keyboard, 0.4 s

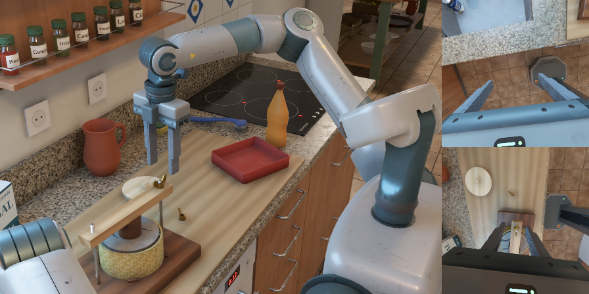R -118 629 1075, 0 100 0, 79 0 -61, 56. L -186 627 432, 0 100 0, 50 0 87, 128. Base. Camera 1779, 1 48 88, 100 -2 0

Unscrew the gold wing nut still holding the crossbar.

R> a3 f6 s9 q1
